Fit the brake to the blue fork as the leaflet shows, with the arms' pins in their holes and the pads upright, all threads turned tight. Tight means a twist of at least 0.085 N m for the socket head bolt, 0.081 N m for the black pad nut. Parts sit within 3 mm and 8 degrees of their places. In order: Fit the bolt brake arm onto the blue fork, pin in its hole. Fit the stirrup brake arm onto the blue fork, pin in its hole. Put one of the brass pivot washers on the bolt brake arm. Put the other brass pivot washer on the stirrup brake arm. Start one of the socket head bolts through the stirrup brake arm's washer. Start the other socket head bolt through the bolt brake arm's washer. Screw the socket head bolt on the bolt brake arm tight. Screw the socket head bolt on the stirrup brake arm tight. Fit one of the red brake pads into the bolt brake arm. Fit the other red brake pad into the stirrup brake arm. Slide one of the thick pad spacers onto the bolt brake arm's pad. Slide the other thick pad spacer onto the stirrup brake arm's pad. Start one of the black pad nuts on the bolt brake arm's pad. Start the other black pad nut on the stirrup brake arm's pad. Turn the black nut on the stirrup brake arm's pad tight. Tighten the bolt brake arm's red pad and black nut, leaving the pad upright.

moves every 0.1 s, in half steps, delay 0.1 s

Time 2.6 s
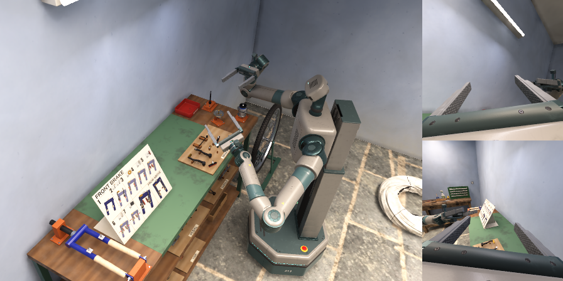C541 R543786703429520433435517574128e584847788 L525800640451470582583455533128e591841509

L544522555491536483500e477456506
L541534552485534479500e477452508
L538546547480532477500
L536558540471530477500e482452505
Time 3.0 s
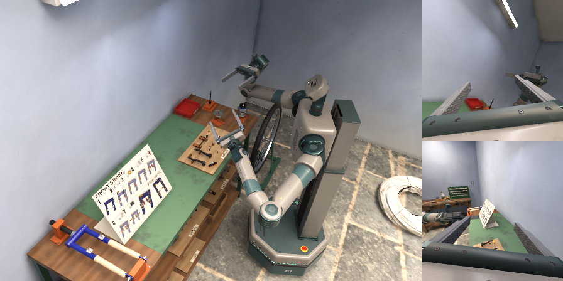C541 R543786703429520433435517574128e584847788 L532804650467479592583447518128e587834510

L536572534465526479500e484452504
L535586523457520483500e485448508
L531598514452514487500e488454505
L523602501448510493500e491458503
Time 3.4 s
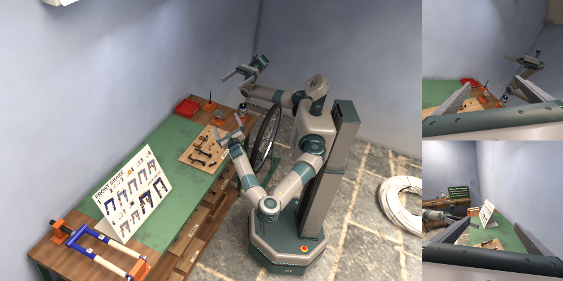C541 R543786703429520433435517574128e584847788 L538817655479502598579441518128e584825511

L512604487447504496500e493462504
Re499506498 L497602474446496500500e493468504
L482598461447490503500e494470505
L469586451449482503500e494472507
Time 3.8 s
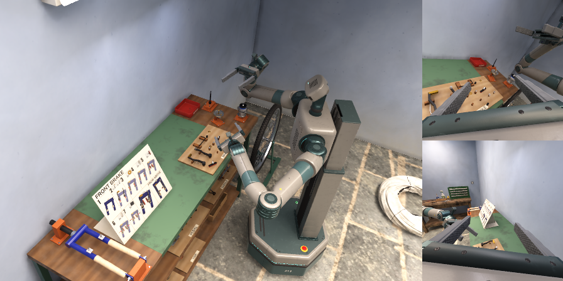C541 R543786703429520433435517574128e584847788 L539836653481532593578448534128e583819511

L457576443453478505500e494472507
L448564436457472506500e497470503
L439550432460470509500e497468503
L436538428463466512500e497470503
